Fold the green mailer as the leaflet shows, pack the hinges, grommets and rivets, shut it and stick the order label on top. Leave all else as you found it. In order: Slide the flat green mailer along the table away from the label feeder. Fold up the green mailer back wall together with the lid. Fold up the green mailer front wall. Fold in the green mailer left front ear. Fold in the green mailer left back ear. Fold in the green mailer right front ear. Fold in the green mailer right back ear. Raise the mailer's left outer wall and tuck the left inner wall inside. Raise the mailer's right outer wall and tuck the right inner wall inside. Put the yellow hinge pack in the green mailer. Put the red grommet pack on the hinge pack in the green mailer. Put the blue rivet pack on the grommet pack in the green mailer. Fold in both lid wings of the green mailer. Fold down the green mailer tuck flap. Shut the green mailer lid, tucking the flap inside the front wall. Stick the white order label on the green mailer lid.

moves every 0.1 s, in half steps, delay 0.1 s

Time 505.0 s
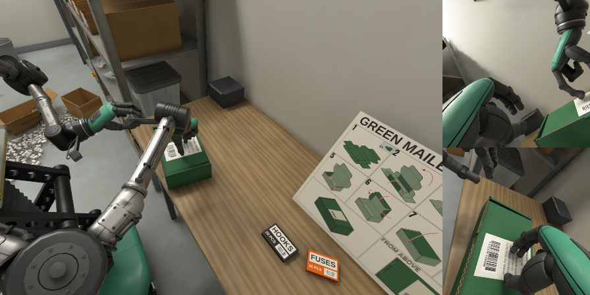C546 R472626375503600500495500600034t515522625i524571626m506572625r490540566l479539560e453578270 L435616394576550542456587476016t515469624i523438625m506438625r490460566l479461560e331601433

hold
Ri500501500
hold
Ri500502500
hold
Rt500500499
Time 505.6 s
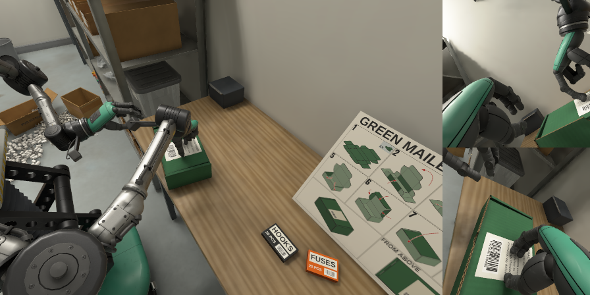C546 R472627376503600500495500600034t515522625i524570625m506572625r490540566l479539560e452578270 L435616394576550542457587476016t515469624i523438625m506438625r490460566l479461560e331601433

R500500498
R500484498
R492472500500504500500
R478472500500512500500
R462484500500518500500i500499500 L498498500
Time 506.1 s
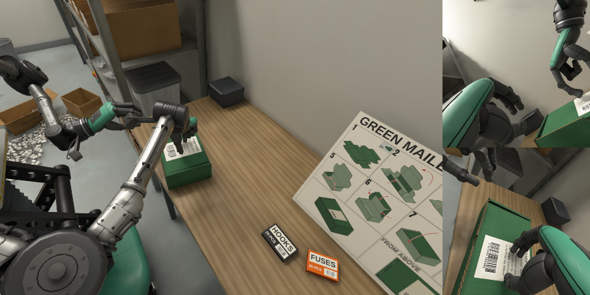C546 R471624375503600500498500600035t515522624i524572625m506572625r490540566l479539560e453577270 L435616395576550542456587476016t515469624i523438625m506438625r490460566l479461560e331601433

R454494500500522498500
R458502500500520498500
R472514500500512500500
R488524500500506502500
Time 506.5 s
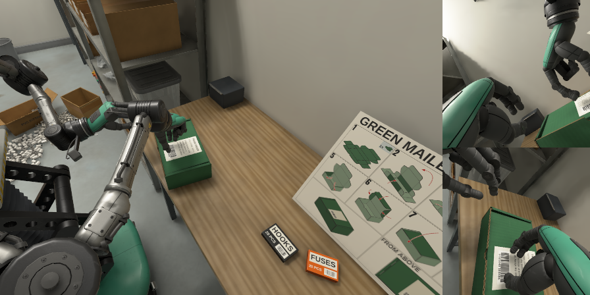C546 R462624375504600500512500599034t515522624i524571625m506572625r490540566l479539560e451579267 L435616395576550542457587476016t515469624i523438625m506438625r490460566l479461560e331601433

R496530500
R498526500
hold
hold
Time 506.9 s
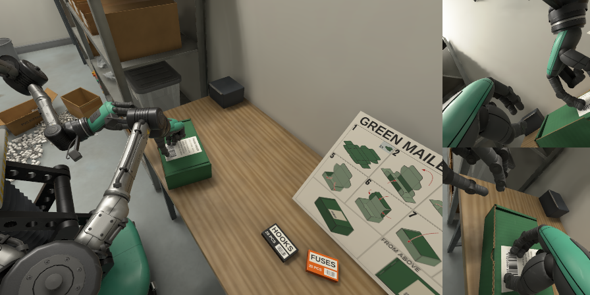C546 R461628376503600500513499599034t515522624i523570625m506571625r490540566l479539560e450580267 L435616394576550542457587476016t515469624i523438625m506438625r490460566l479461560e331601433

hold
R502480496t500496501i500506501m500505501 L494494520t500503500i500496500m500496500
R504454494t500491500i500513500m500512500 L486486538t500509500i500490500m500490500
R514442482500502498500t500488500i500514500m500513500 L481482550t500514500i500486500m500486500
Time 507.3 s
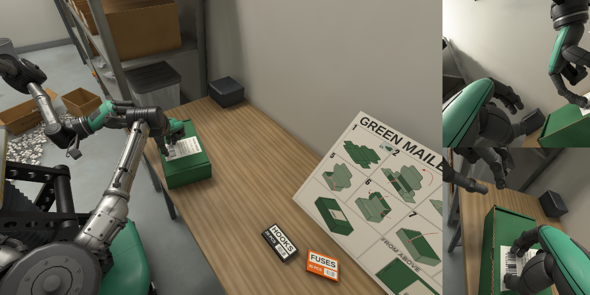C546 R462625375503600500513500599039t515520624i523574626m506574625r490540566l479539560e451580267 L434615397576550542456587476020t515471624i523436625m506436625r490460566l479461560e330601434

R526448464502504500500i500508500 L479482550t500511500
R545460440506506502500m500503500 L482482544
R557466427508506502500 L486486534
R561470419506508500500e479450426 L494492520
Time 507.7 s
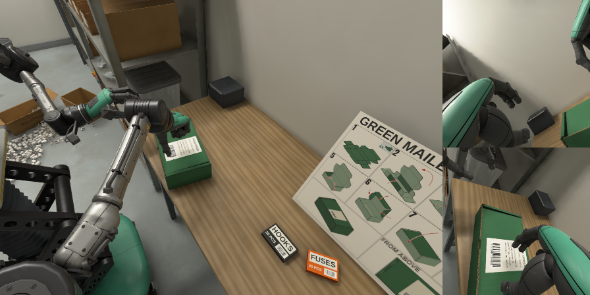C546 R469615366503600503517497599060t515510624i524584626m506585625r490540566l479539560e450574259 L430612407576550542456587476044t515483624i524423625m506424625r490460566l479461560e323593440

R561470419506508502500
R559470421506508502500
R555474427506508502500
R547478438504506500500
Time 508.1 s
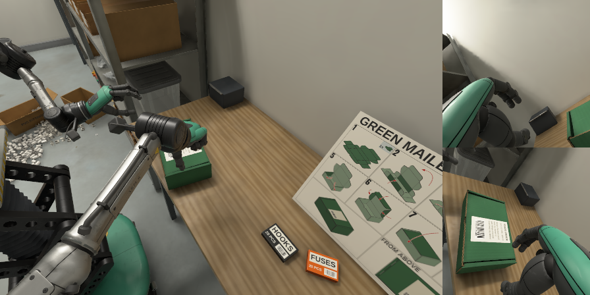C546 R481609349503600508522492597060t515510624i524584626m506584625r490540566l479539560e445564245 L429611409576550542457587476045t515483624i524423625m506423625r490460566l479461560e322591441

R537482452504504500500
R520490474
hold
R500500500
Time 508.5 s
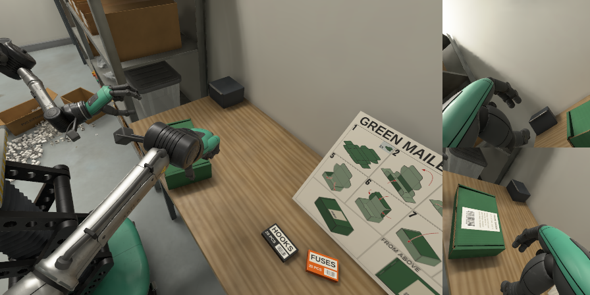C546 R487605341503599510525489596060t515510624i524584626m506584625r490540566l479539560e441559239 L429611409576550542457587476045t515483624i524423625m506423625r490460566l479461560e322591441

hold
hold
hold
hold
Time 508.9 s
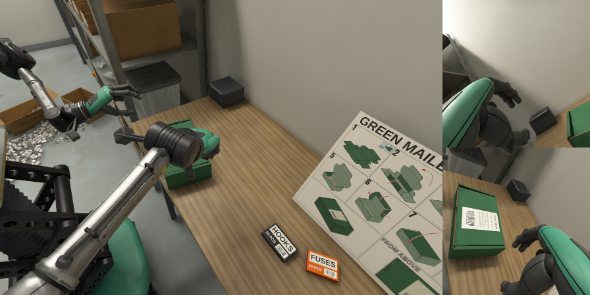C546 R487605341503599510525490596060t515510624i524584626m506584625r490540566l479539560e441559239 L429611409576550542457587476045t515483624i524423625m506423625r490460566l479461560e322591441

hold
hold
hold
hold
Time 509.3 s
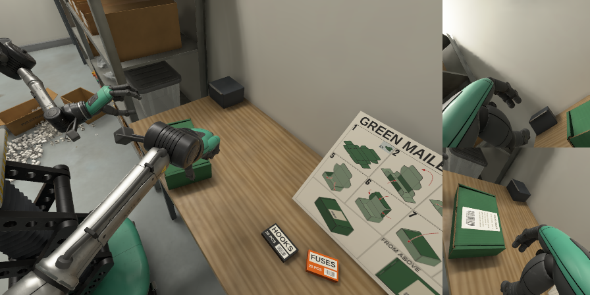C546 R487605341503599510525490596060t515510624i524584626m506584625r490540566l479539560e441559239 L429611409576550542457587476045t515483624i524423625m506423625r490460566l479461560e322591441

done
